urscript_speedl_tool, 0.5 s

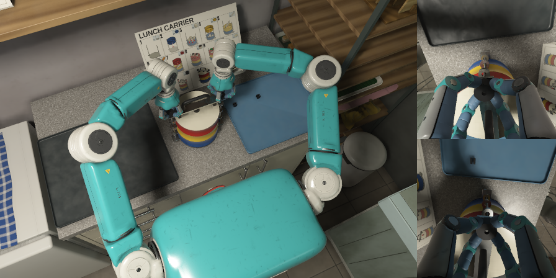R 48 950 640, 0 100 0, -30 0 -95, 20, tips 0 -16 121, 17 0 122, 0 18 122, -17 0 121. L -133 950 568, -1 100 0, -88 0 48, 21, tips 0 15 121, 18 0 122, 0 -19 122, -16 0 122. Base. Camera 1156, 0 90 44, 100 0 0

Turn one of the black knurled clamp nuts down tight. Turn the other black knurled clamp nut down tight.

speedl(in_tool([0.000, 0.000, 0.001, 0.00, 0.02, 2.11]), a=5) # right
rq_move(244) # right
set_thumb([0.000, 0.000, 0.000]) # right
set_index([-0.001, 0.000, -0.003]) # right
set_middle([0.000, -0.001, -0.003]) # right
set_ring([0.000, 0.000, 0.000]) # right
speedl(in_tool([-0.001, -0.003, 0.000, 0.00, -0.01, 2.12]), a=5) # left
rq_move(245) # left
set_thumb([0.000, -0.004, -0.005]) # left
set_index([-0.005, 0.000, -0.011]) # left
set_middle([0.000, 0.005, -0.013]) # left
set_ring([0.005, 0.000, -0.013]) # left
set_base([0.000, 0.000, 0.000])
